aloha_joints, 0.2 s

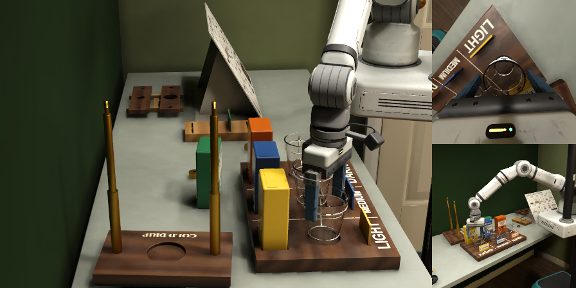R joints -81 60 67 0 52 101, 170 674 103, 0 1 -100, 35 94 1, 103. Torso joints 543. Base. Camera 113 1782 685, 21 -90 -39, -97 -23 -1
[-1.408, 1.046, 1.177, 0.000, 0.914, 1.768, 0.94, 0.543, 0.000, 0.000, 0.000]

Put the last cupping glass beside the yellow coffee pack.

[-1.408, 1.035, 1.179, 0.000, 0.922, 1.768, 0.94, 0.543, 0.000, 0.000, 0.000]
